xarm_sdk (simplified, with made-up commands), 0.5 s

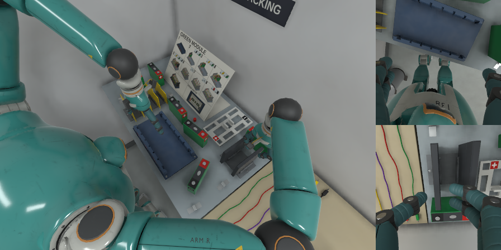R 496 -383 182, 1 1 -100, 25 97 1, 32, tips 0 -25 145, 12 24 147, -12 24 147. L 304 -25 270, 0 0 -100, 0 -100 0, 126, tips 0 75 145, 12 -74 147, -12 -74 147. Base. Camera 143 -369 770, 40 36 -84, 64 -77 -2
right.set_servo_cartesian([496.2, -382.8, 182.3, 179.5, 0.3, 165.2])
right.set_gripper_position(213)
right.move_thumb(0.0, -25.2, 145.5)
right.move_index(11.5, 23.6, 146.6)
right.move_middle(-11.5, 23.6, 146.6)
left.set_servo_cartesian([303.8, -24.6, 269.9, 180.0, 0.0, 0.1])
left.set_gripper_position(850)
left.move_thumb(0.0, 75.1, 145.4)
left.move_index(11.5, -74.1, 146.5)
left.move_middle(-11.5, -74.1, 146.5)
base.move(0.0, 0.0, 0.0)

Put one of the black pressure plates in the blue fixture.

right.set_servo_cartesian([494.8, -385.9, 127.4, 179.9, 0.3, 165.2])
right.set_gripper_position(151)
right.move_thumb(0.0, -21.2, 145.0)
right.move_index(11.5, 20.0, 146.1)
right.move_middle(-11.5, 20.0, 146.1)
left.set_servo_cartesian([303.5, -24.5, 270.1, 180.0, 0.0, 0.1])
base.move(0.0, 0.2, 0.0)
